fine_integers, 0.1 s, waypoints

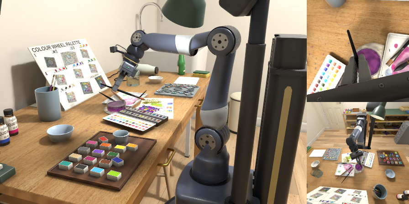R 468 13 102, 42 32 -85, 48 -87 -9, 7. Base. Camera -57 970 402, 33 -89 -32, -94 -35 -1
46836,1299,10232,-27496,-6664,-7389,663,0,0,0

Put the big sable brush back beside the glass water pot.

49425,-332,9918,-29167,-2733,-6265,0,3,7,-1
